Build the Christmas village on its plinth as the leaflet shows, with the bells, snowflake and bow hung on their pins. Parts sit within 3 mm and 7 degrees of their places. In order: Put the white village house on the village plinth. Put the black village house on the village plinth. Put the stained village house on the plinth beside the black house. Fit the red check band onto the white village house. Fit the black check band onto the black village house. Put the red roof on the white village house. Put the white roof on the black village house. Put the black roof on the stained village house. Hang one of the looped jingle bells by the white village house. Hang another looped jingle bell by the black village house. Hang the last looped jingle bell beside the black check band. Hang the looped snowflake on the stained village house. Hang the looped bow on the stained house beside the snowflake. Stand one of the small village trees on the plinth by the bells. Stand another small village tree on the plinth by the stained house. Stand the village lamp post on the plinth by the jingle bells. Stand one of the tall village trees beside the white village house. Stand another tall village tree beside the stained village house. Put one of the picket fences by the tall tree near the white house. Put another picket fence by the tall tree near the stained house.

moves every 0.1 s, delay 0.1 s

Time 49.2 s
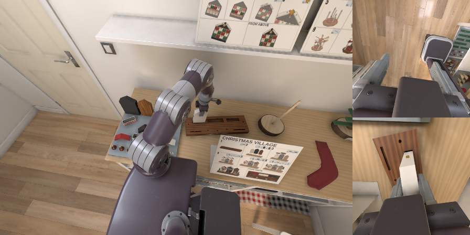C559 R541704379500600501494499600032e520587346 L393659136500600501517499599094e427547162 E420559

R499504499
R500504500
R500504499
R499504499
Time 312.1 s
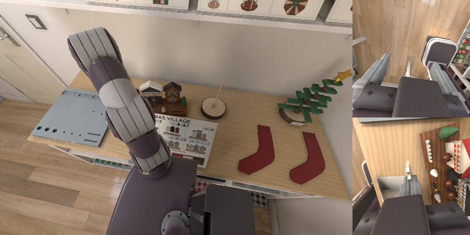C559 R431660358493600500503500600005e456549320 L393660136500600501517499599094e428549162 E420559

R554504516500498499500
R553512515500498499500
R551519514
R550524513501499499500
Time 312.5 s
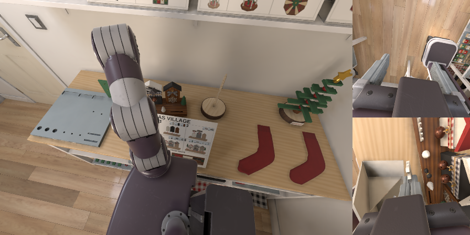C559 R452662365492600499500500600005e467549323 L393660136500600501517499599094e428549162 E420559

R549526512
R549527512501499500500
R549526512
R549526512500499499500
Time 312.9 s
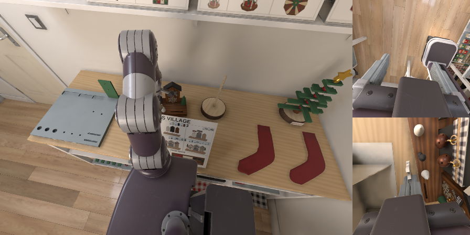C559 R472673370491600500498500600005e477555332 L393660136500600501517499599094e428549162 E420559

R549526512500499499500
R548527512
R545526512
R540525512501499499500
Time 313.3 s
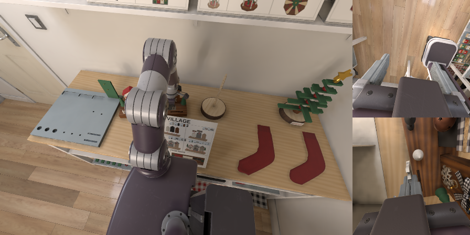C559 R491684375491600499497501600005e489565340 L393660136500600501517499599094e428549162 E420559

R527523511
R514521510
R505513507
hold
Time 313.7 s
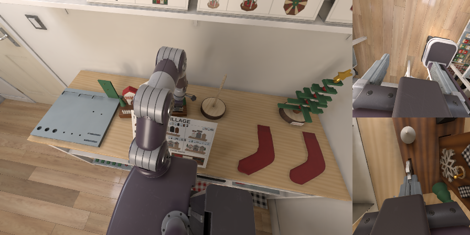C559 R501693379491600499496500600005e496575345 L393660136500600501517499599094e428549162 E420559

hold
R500499499
hold
hold
hold
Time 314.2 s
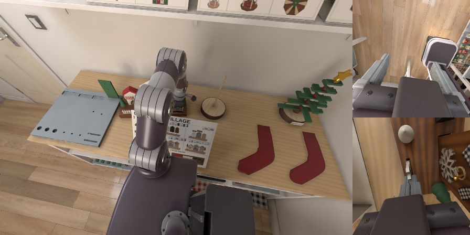C559 R501694379492600500496500600005e496576346 L393660136500600501517499599094e428549162 E420559

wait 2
R499500499
R498502499499499501500
R498504499
R499505500
R501505500
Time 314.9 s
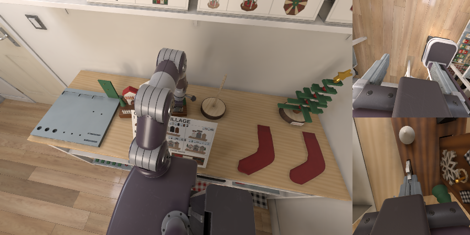C559 R500695379491600499496501600005e497577346 L393660136500600501517499599094e428549162 E420559

R502503500
R502502499500500498500
R501503499500499496500
R500503499500500495500
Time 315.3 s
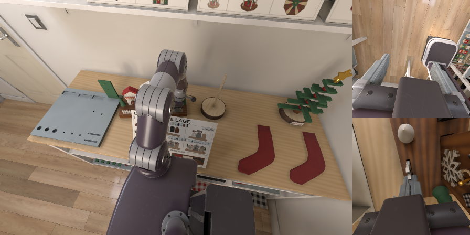C559 R501697379492600499496501600005e497578347 L393660136500600501517499599094e428549162 E420559

R500504500501500496500
R499505500501500497500
R499506500500500497500
R502499500500500501500
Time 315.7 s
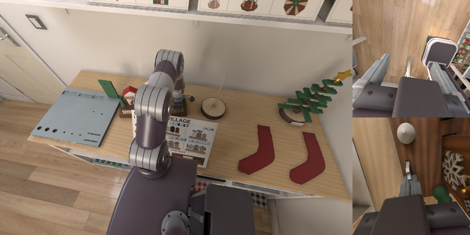C559 R501698380498600500495500600005e495579348 L393660136500600501517499599094e428549162 E420559

hold
hold
hold
hold
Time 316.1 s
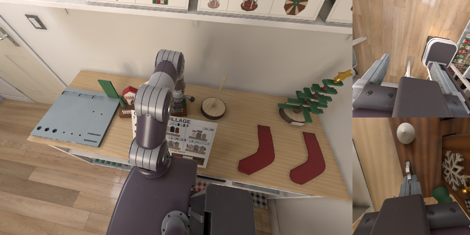C559 R501698379497600500495500600005e495579347 L393660136500600501517499599094e428549162 E420559

R501498500500500499500
R502499500499500499510
hold
R501499499500500499500
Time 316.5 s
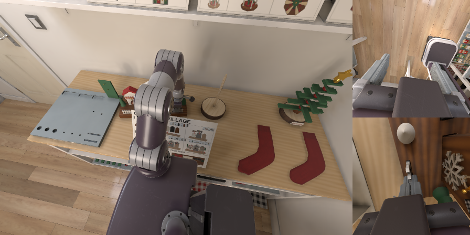C559 R501698379497600499495501600016e495579347 L393660136500600501517499599094e428549162 E420559

R500499499
hold
hold
R499491500
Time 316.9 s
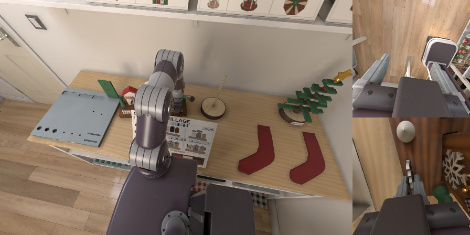C559 R501698379498600499495501600015e495579347 L393660136500600501517499599094e428549162 E420559

R499481500501500501500
R499473499
R501471497500500501500
R506470493
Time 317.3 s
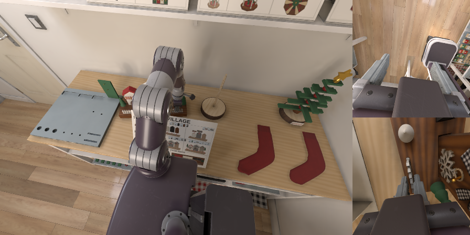C559 R501691379497600500495500600015e494573345 L393660136500600501517499599094e428549162 E420559

R514470487
R525471479
R533472471500500500540
R537473467500500500540
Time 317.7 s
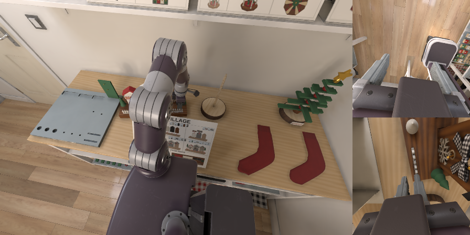C559 R506679374497600500495500600015e497563337 L393660136500600501517499599094e428549162 E420559

R537473467499500500530
R536474468
R534475470
R528479475
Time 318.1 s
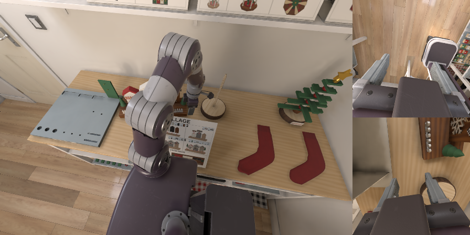C559 R521668362496600501495499600060e503554325 L393660136500600501517499599094e428549162 E420559

R521484481
R512492490499500499500
hold
R500500500
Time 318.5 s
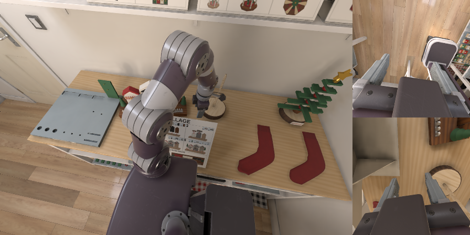C559 R530661354496600501495499600060e505550318 L393660136500600501517499599094e428549162 E420559

hold
hold
hold
hold
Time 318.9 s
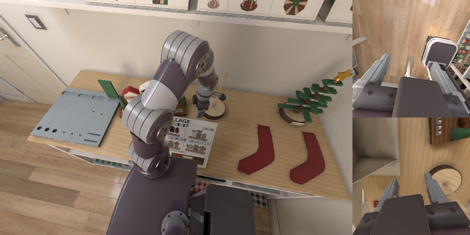C559 R530661354497600500495500600060e506550318 L393660136500600501517499599094e428549162 E420559

hold
hold
hold
hold
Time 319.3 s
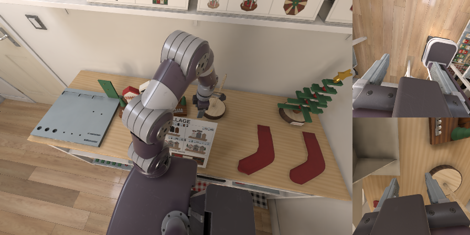C559 R530661354497600500495500600060e506550318 L393660136500600501517499599094e428549162 E420559

hold
hold
hold
hold
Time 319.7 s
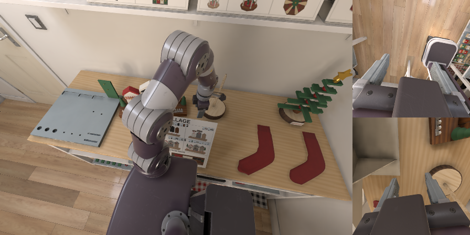C559 R530661354497600500495500600060e506550318 L393660136500600501517499599094e428549162 E420559

done
